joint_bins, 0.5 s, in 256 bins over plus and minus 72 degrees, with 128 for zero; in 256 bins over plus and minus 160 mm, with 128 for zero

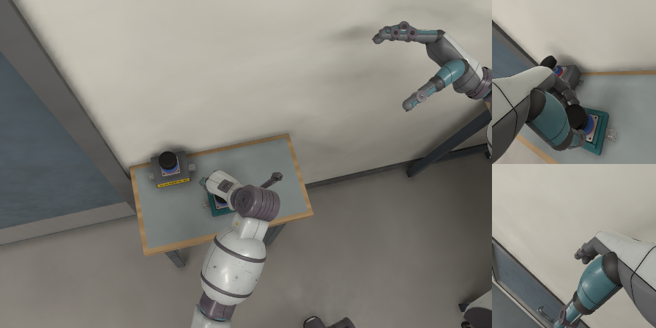R joints 30 51 10 128 -90 42 -113, 570 -241 609, 16 99 -5, 96 -15 23, 119, tips 21 -14 152, 30 130 154, 6 130 155. L joints 37 22 -40 113 0 -103 66, 634 99 78, 0 -1 -100, -89 -46 0, 48, tips 22 -23 153, 34 -92 154, 9 -93 154. Torso joints 552. Camera 341 266 1284, 27 -21 -94, -48 -88 6

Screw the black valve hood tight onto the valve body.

128 128 128 128 128 128 128 255 128 128 128 128 128 128 128 128 128 128 130 128 129 131 133 123 66 128 120 127 127 132 128 128 132 127 128
